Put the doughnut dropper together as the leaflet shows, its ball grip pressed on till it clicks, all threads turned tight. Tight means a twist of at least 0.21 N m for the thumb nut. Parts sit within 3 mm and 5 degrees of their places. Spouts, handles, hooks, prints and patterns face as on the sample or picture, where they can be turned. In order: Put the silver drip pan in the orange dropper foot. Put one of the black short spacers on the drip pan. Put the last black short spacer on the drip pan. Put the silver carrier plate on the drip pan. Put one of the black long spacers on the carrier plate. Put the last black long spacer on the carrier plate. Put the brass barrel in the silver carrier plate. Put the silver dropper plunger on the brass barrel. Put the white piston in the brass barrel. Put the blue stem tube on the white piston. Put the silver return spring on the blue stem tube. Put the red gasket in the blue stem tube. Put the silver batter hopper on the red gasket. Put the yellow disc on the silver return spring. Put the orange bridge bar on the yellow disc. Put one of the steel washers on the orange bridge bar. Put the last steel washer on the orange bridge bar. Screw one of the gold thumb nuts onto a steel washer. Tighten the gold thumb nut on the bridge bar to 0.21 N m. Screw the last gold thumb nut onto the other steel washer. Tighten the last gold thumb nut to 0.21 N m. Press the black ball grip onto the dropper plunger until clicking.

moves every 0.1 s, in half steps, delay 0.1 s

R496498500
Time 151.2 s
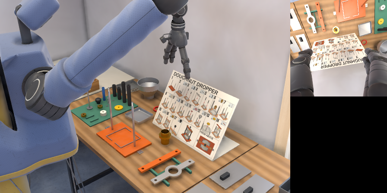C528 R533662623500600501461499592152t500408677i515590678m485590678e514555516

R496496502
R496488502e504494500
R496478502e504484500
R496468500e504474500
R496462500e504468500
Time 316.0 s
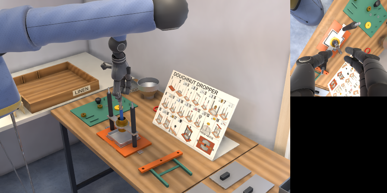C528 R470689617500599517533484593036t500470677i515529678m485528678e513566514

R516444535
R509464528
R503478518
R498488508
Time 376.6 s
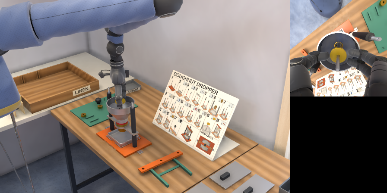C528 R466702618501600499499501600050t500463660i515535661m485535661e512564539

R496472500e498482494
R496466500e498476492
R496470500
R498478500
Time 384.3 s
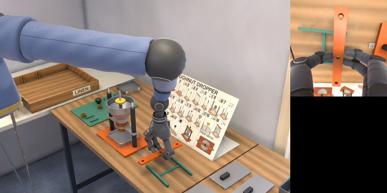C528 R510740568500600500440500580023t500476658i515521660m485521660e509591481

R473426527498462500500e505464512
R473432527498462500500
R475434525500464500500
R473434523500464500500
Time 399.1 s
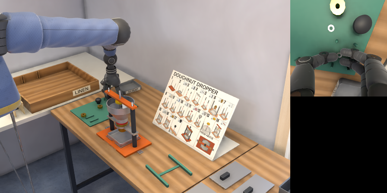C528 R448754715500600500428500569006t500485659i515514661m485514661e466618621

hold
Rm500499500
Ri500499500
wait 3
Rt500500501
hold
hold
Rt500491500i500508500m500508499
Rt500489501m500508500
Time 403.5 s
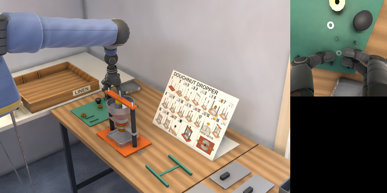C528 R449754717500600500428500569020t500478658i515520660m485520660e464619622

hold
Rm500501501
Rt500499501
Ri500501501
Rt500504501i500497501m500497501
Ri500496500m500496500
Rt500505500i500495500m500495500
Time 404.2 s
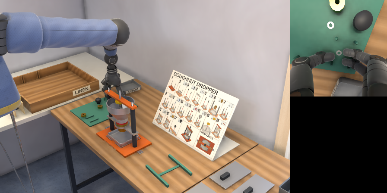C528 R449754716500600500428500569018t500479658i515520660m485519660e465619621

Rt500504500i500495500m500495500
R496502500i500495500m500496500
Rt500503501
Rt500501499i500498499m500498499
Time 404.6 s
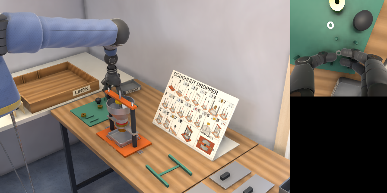C528 R449754717500600500428500569008t500484658i515514660m485514660e464619622

Rt500508495i500492496m500493496
Rt500514491i500487493m500488494
Rt500512492i500489494m500491495
Rt500512494i500488495m500495499
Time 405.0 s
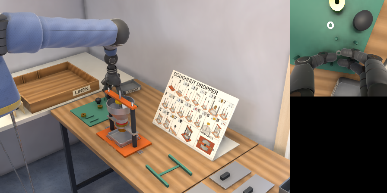C528 R449754716500600500428500569003t500485658i515515660m485506656e464619622

Rt500509495i500489496m500501501
Rt500507497i500491497m500503503
R498500500t500504498i500493498m500505503
R498492498t500502499i500495499m500505503
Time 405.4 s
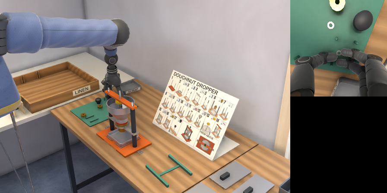C528 R449754716500600500428500569002t500485658i515515660m485505656e464619621

R498480496t500501499m500505502
R499458486t500499500i500497499m500504502e518472495
R499440472i500498499m500504502
R503428450500498500500
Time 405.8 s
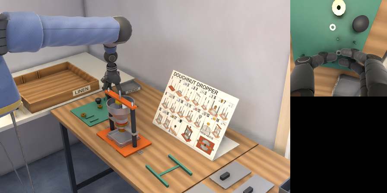C528 R449749715500600500428500569006t500484658i515514661m485510659e467615620

R504424430t500501499i500498498m500501500
R506426420498498500500t500502499i500497498m500499499
R508428415498496500500t500503499m500498499
R506430416t500504498i500496498m500498499e557454437
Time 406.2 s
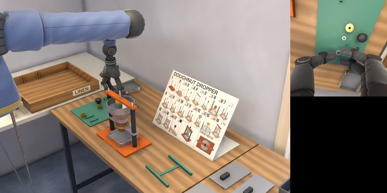C528 R451733700501600501427500568006t500484658i515514660m485512659e481605608

R506432414496498502500m500498499e553454435
R505432412496498502500t500504498i500495498e549456435
R507432412498496502500
R508430413498496500500e541438436
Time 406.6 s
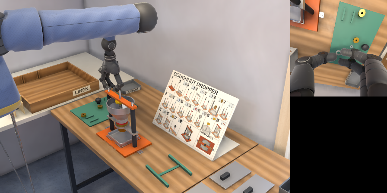C528 R452719682500600501425500567005t500484658i515514660m485510658e493595593

R507432412e535422440
R506432414496498500500t500503499
R503434412496496502500i500495498m500500501e532450426
R505434412t500502499e532454420
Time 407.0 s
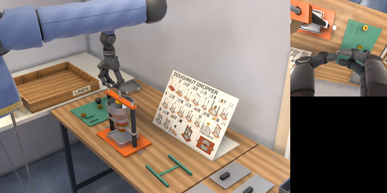C528 R454705663501600501424500565005t500485659i515514661m485510658e502581578

R506436414498498500500i500496498e526454425
R504446424498498500500m500501500e515436441
R501460434t500501499m500501500e508438454
R500470456496498500500i500497498
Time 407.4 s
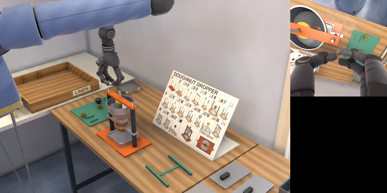C528 R455693646501600501423500564005t500484659i515514661m485510659e507569563

R499482474
R499492490
R498496496
Rt500502499
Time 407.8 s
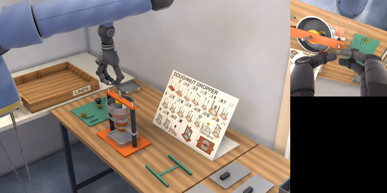C528 R455690641500600500422500563006t500484659i515514660m485511659e508564558

hold
hold
hold
R498498500
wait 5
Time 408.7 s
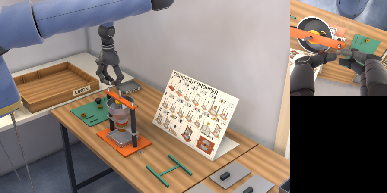C528 R455690641500600500422500563006t500484659i515514660m485511659e508564558

hold
R492496496
R488496493
R485496487
R483498485
R487502489
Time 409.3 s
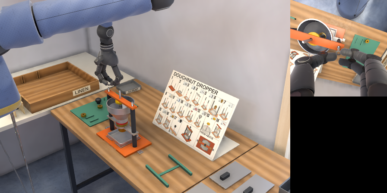C528 R454690639500600500422500563006t500484659i515514660m485511659e508564557

R492504496
hold
hold
hold
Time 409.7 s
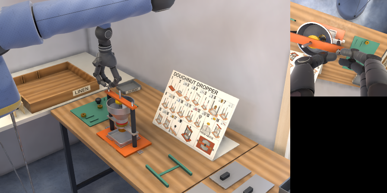C528 R452690638500600500422500563006t500484659i515514660m485511659e508564557

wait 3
R498502500
R500504502
hold
hold
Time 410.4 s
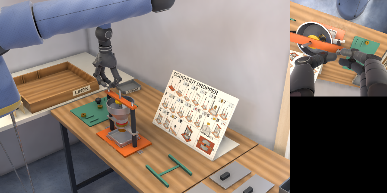C528 R452691638500600500422500563006t500484659i515514660m485511659e508565557

R496498500
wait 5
R498500500
R498502500
R498502502
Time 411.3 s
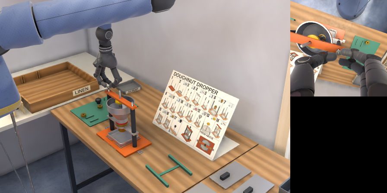C528 R453692638500600500422500563006t500484659i515514660m485511659e508565557

R498502502
R498502502
R496502500
R496502500
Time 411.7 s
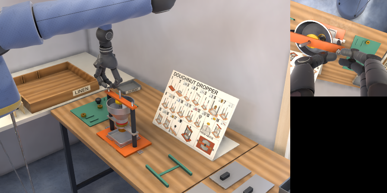C528 R453693638500600500422500563006t500484659i515514660m485511659e508566558

R496504500
R496508500
R496512500
R498514500e498506504
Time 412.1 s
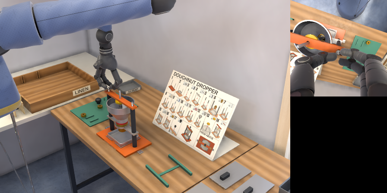C528 R453694638500600500422500563006t500484659i515514660m485511659e508567558

R498512500e498504504
R496506500e500506500
Re502508496
hold
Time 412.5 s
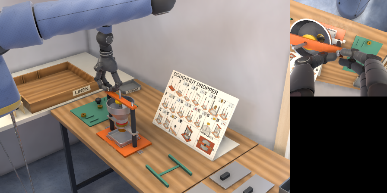C528 R453697638500600499422501563006t500484659i515514660m485511659e508568559

hold
hold
Rt500501499i500499499
Rt500499500i500499500
Rt500498500i500502500m500502500
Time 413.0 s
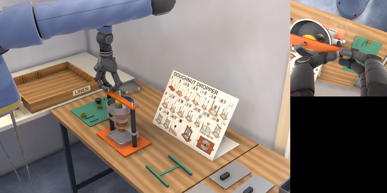C528 R453697638500600500422501563006t500484659i515514660m485511659e508568559

Rt500497500i500503500m500503500
Rt500494500i500507500m500508500
Rm500508501
Rt500497500
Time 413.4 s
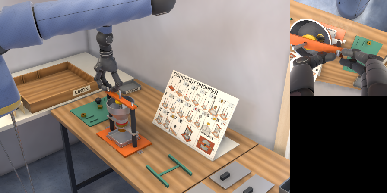C528 R453697638500600500422501563015t500479659i515518660m485515659e508568559

hold
Rm500502500
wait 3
R498494500
R498490500
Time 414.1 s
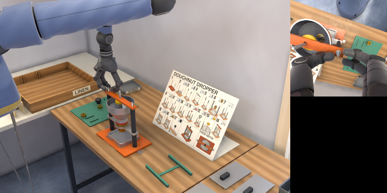C528 R453697638500600500422501563020t500478659i515520660m485521660e508568559

R496482500
R496472500
R496470500
R496478500
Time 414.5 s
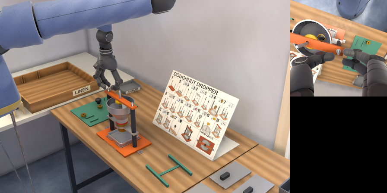C528 R453694638500600500422500563020t500478659i515520660m485521660e508566558

R496486500
hold
hold
hold
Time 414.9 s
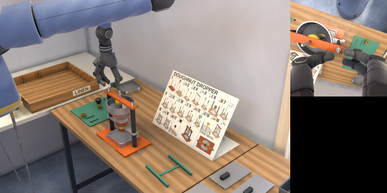C528 R453691638500600500422500563020t500478659i515520660m485521660e508564557

R501500510498504498500
R503506522500508498500
R502516542500514500500
R501528558500522500500
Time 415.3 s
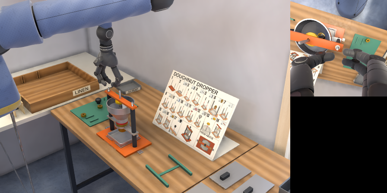C528 R454692641501600499425501566020t500478659i515520660m485521660e508565560

R496542570500530500500e483536559
R488554577502534500500e477548567
R480562579502536500500e476554569
R476564579502538498500
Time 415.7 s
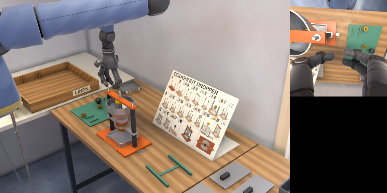C528 R453702657500600499442501581020t500478659i515520660m485521660e504572572

R474566577502538498500
R474566577502538500500
R474568577504538500500
R476568575504536498500
